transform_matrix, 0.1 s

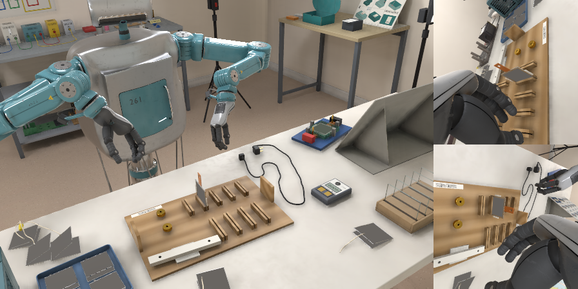R 498 -276 272, 69 -20 -69, -11 92 -37, 40, tips 15 20 124, 24 75 125, 6 75 125. L 448 95 140, 22 5 -97, -46 89 -6, 22, tips 15 -29 124, 24 -65 126, 6 -66 125. Base. Camera 1311 -622 785, -68 54 -50, 65 76 -6
right matrix: -0.712 -0.110 0.693 0.498 -0.335 0.921 -0.198 -0.276 -0.617 -0.374 -0.693 0.272; gripper: 0.040; thumb: 0.015 0.020 0.124; index: 0.024 0.075 0.125; middle: 0.006 0.075 0.125
left matrix: -0.861 -0.458 0.222 0.448 -0.459 0.887 0.052 0.095 -0.221 -0.057 -0.974 0.140; gripper: 0.022; thumb: 0.015 -0.029 0.124; index: 0.024 -0.065 0.126; middle: 0.006 -0.066 0.125
base: 0.000 0.000 0.000

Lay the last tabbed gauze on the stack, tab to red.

right matrix: -0.712 -0.110 0.693 0.498 -0.335 0.921 -0.198 -0.276 -0.617 -0.373 -0.693 0.272; index: 0.024 0.074 0.125; middle: 0.006 0.074 0.125
left matrix: -0.880 -0.363 0.305 0.448 -0.369 0.928 0.039 0.077 -0.298 -0.078 -0.951 0.138
